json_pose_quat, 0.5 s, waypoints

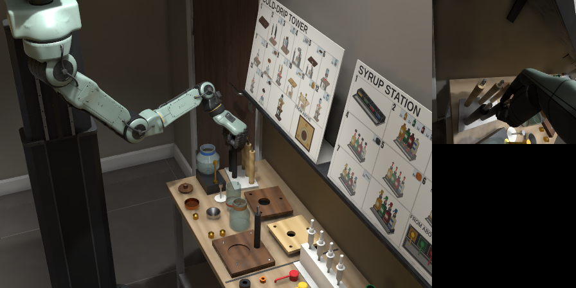R -56 654 156, 0 0 -100, 73 68 0, 7, tips 19 36 148, 21 72 150, 8 53 80, -14 50 71. Base. Camera 1899 -165 1520, -79 30 -54, 36 93 -1
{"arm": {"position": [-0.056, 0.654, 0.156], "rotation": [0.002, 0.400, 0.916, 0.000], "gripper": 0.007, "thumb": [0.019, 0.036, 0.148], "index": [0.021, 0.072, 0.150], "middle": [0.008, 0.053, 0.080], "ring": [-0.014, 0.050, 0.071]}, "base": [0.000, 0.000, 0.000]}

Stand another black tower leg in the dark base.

{"arm": {"position": [-0.034, 0.636, 0.207], "gripper": 0.000, "thumb": [0.021, 0.051, 0.144], "index": [0.024, 0.057, 0.145], "middle": [0.008, 0.053, 0.076], "ring": [-0.014, 0.051, 0.068]}}
